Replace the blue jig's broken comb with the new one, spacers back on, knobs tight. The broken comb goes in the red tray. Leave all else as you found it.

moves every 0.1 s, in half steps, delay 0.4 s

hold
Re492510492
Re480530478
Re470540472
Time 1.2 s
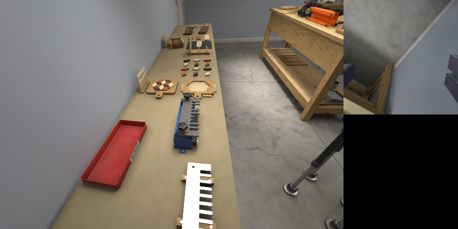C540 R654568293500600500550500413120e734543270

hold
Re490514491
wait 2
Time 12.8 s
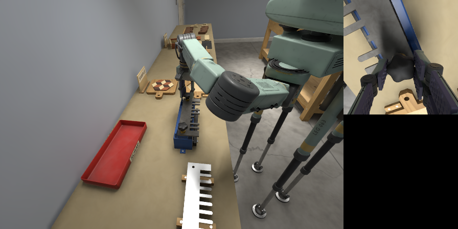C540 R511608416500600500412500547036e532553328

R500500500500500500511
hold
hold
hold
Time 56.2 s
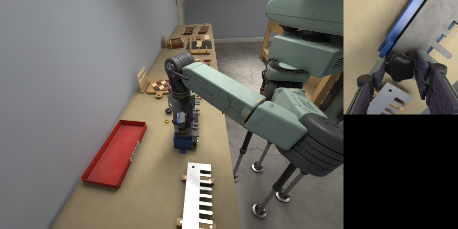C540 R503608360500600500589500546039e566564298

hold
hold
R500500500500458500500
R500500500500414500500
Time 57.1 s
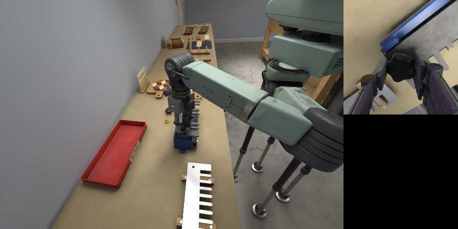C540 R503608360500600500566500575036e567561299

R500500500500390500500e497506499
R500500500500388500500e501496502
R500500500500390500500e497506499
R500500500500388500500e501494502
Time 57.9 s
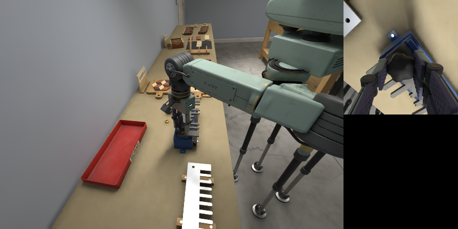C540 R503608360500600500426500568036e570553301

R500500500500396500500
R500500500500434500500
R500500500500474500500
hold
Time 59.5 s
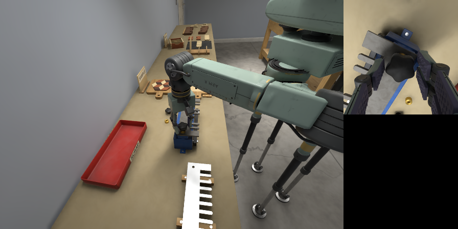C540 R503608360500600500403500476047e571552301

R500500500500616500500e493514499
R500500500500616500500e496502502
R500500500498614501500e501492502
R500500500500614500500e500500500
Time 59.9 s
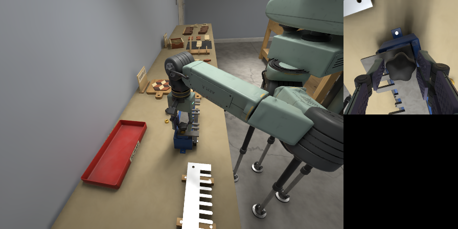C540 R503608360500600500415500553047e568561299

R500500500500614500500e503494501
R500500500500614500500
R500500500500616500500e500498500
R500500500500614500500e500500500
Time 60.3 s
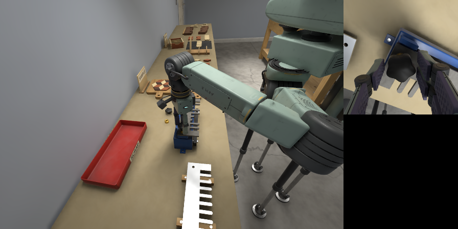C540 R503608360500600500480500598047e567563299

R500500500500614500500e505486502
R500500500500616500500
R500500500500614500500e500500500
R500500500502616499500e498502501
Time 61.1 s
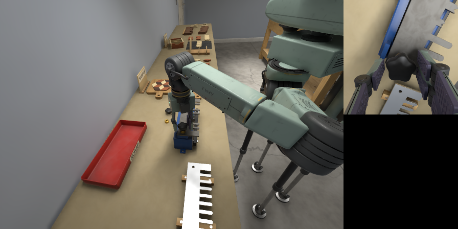C540 R503608360500600500599500515047e566563299

R500500500500616500500e500500500
R500500500500614500500e503494501
R500500500500616500500
R500500500500614500500e500500500
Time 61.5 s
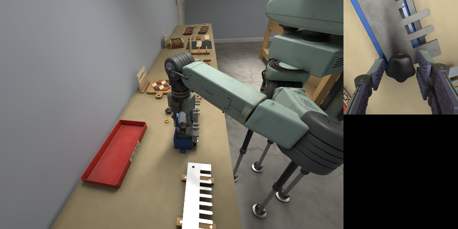C540 R503608360500600500579500439047e566563299

R500500500500614500500e498502501
R500500500500608500500
R500500500500570500500
R500500500500528500500
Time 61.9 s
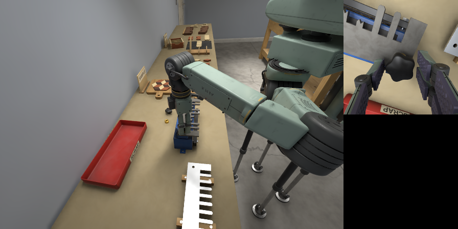C540 R503608360500600500511500401047e566564298

R500500500
R500500500500500500460
R500500500500498500460
R500500500500498500460
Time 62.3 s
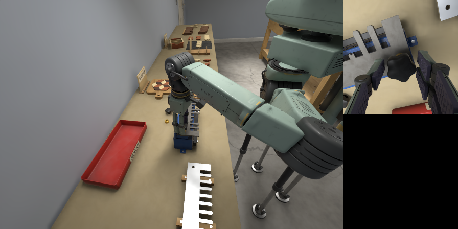C540 R503608360500600500452500412047e565566298

R500500500500500500460
R500500500500500500463
hold
hold
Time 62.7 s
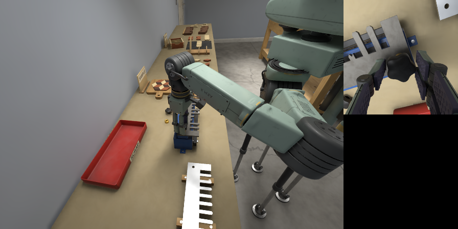C540 R503608360500600500452500412040e565567298

hold
hold
hold
R500500500500456500500
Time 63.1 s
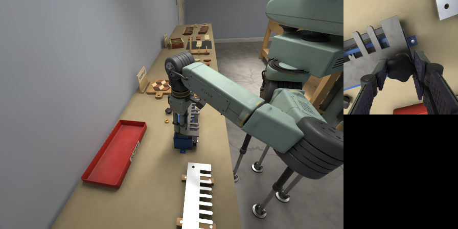C540 R503608360500600500452500412036e565567298

R500500500500410500500
R500500500500384500500e518450507
R500500500500384500500
R500500500500386500500
R500500500500386500500e510472509
R500500500500384500500e507482506
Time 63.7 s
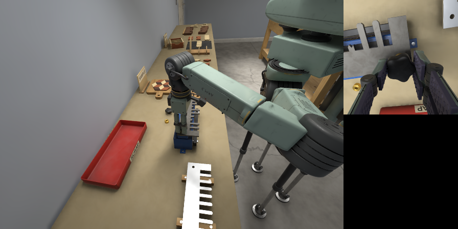C540 R503607360500600500479500402036e566564298

R500500500500384500500e501496502
R500500500500386500500e500498500
R500500500500384500500e498500501
R500500500500386500500e501496502
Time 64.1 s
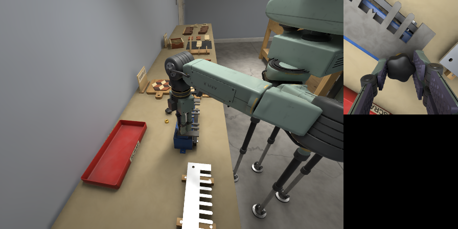C540 R503607360500600500556500417036e570555300

R500500500500386500500e500502500
R500500500500384500500e500500500
R500500500500386500500e497508497
R500500500500384500500e500498500
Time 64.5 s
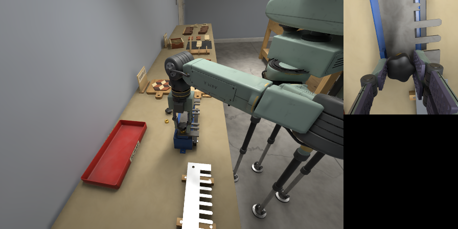C540 R503607360500600500599500484036e570554301

R500500500500386500500e499504498
R500500500500384500500e503494501
R500500500500386500500e498502501
R500500500500384500500e503492503
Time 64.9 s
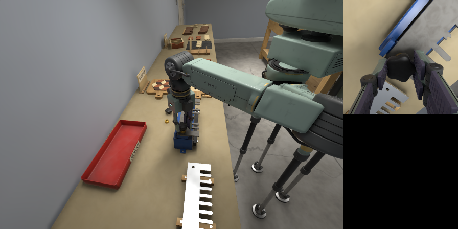C540 R503607360500600500580500560036e570554300

R500500500500386500500e499504498
R500500500500386500500e503494501
R500500500500386500500e499504498
R500500500500384500500e500500500
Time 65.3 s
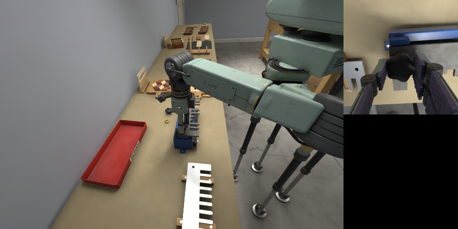C540 R503607360500600500512500599036e570554301

R500500500500384500500e497508499
R500500500500386500500e501498502
R500500500500386500500e500502500
R500500500500386500500
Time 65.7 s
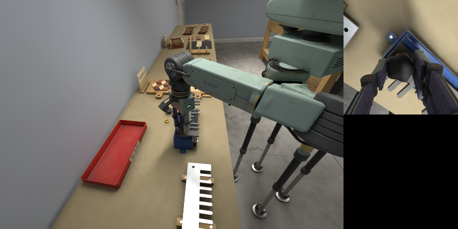C540 R503607360500600500438500578036e570553301

R500500500500394500500e510470509
R500500500500430500500
R500500500500472500500
hold
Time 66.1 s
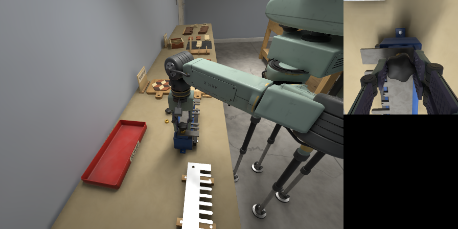C540 R503607360500600500400500508036e570554301

hold
R500500500500500500511
hold
hold
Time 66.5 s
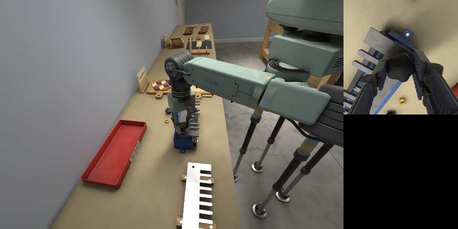C540 R503607360500600500409500459036e572549302

hold
R500500500500508500500
R500500500500544500500
R500500500500586500500
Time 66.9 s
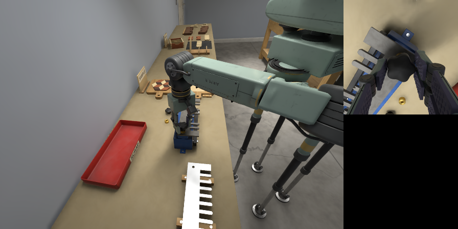C540 R503607360500600500409500458042e572549302

R500500500500610500500
R500500500500616500500e479554487
R500502500500614500500
R498502501500614500500
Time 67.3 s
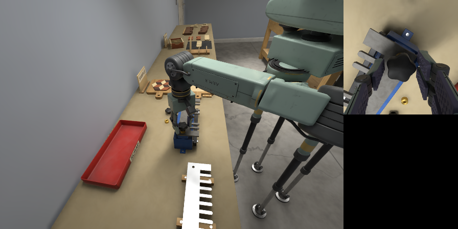C540 R503607360500600500405500468047e571551301

R500500500498614501500e495512498
R500500500498616501500
R502500499500614500500e503494501
R500500500500616500500e498502501
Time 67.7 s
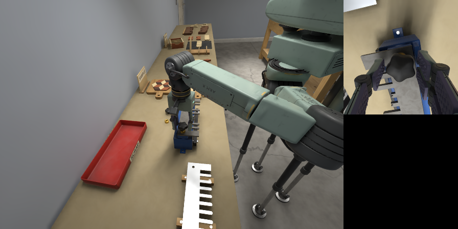C540 R503607360500600501411500546047e568561299

R500500500500616500500e503486503
R501500502500614500500e498500501
R500500500500614500500e503488503
R500500500500614500500
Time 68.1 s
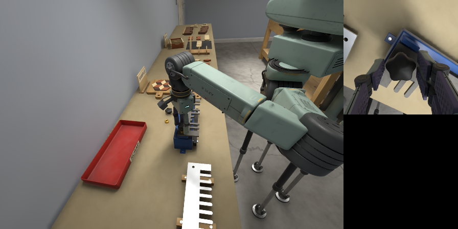C540 R503607360500600500471500596047e566564298

R500500500500614500500e500500500
R500502500500614500500e498502501
R500500500500616500500e503492501
R500500500500616500500e500500500
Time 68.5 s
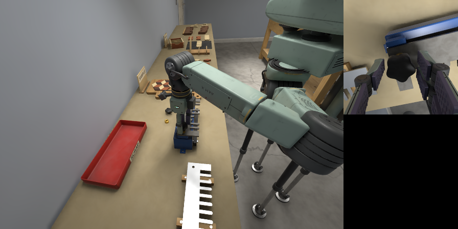C540 R503607361500600500549500587047e567563299

R500500500500614500500e497506499
R500500500500616500500e500502500
R500500500500616500500e500500500
R500500500500612500500e503494501
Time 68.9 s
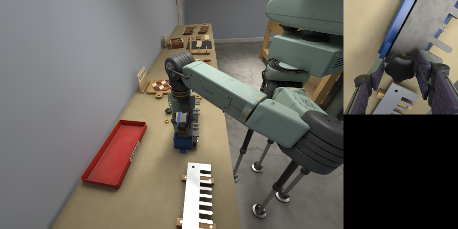C540 R503607361500600500597500524047e567563299

R500500500500614500500
R500500500500614500500e500500500
R500502500500614500500e500500500
R500500500500614500500e505486502
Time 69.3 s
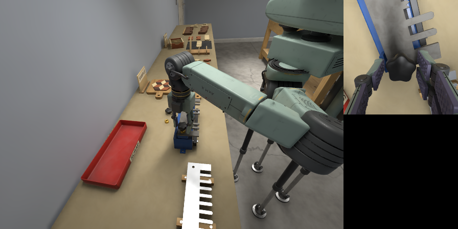C540 R503607360500600500585500447047e567563299

R500500500500614500500e498502501
R499500498500608500500
R500500500500572500500
hold
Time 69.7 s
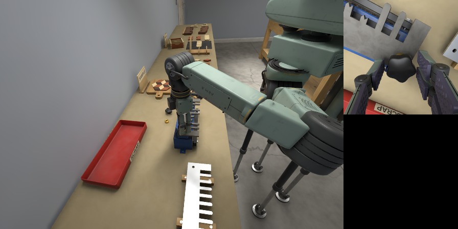C540 R503608360500600500520500402047e567563298

hold
R500500500500500500460
R500502500500500500460
R500500500500500500460
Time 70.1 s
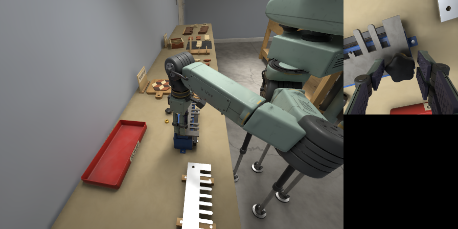C540 R503608360500600500453500412047e566566298

R500500500500500500460
hold
hold
hold
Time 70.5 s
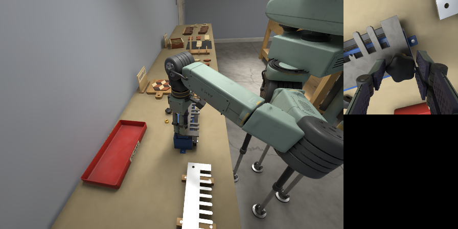C540 R503608360500600500451500413041e565566298

hold
R500500500500454500500
R500500500500410500500
R500500500500388500500e518452507
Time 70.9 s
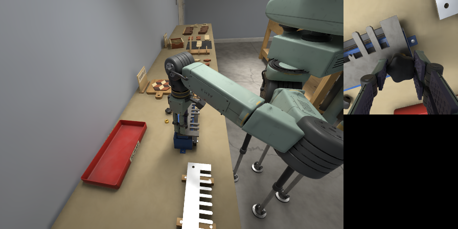C540 R503608360500600500451500413036e565566298

R500500500500388500500
R500500500500384500500
R500500500500384500500e510470509
R500500500500384500500e507482506
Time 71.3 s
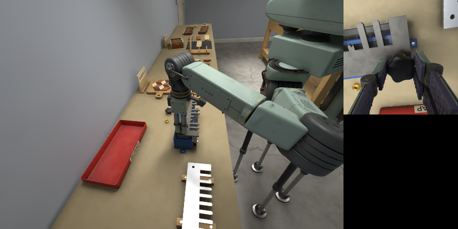C540 R503608360500600500479500402036e567563299

R500500500500384500500e501496502
R500500500500384500500e500498500
R500500500500386500500e495510498
R500500500500384500500e501496502
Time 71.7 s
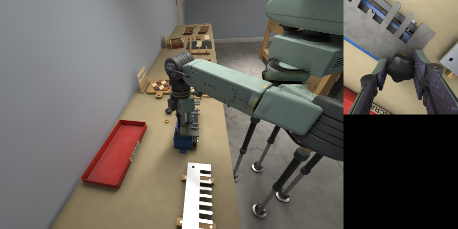C540 R503608360500600500555500417036e570554300

R500500500500386500500e497506499
R500500500500386500500e501494502
R500500500500384500500e497504499
R500500500500384500500e503492503
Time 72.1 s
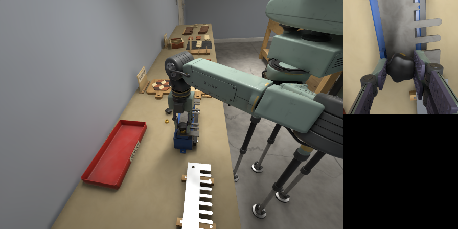C540 R503608360500600500599500483036e570554300

R500500500500386500500e498504501
R500500500500386500500e500500500
R500498500500384500500e497508497
R500498500500386500500e500498500
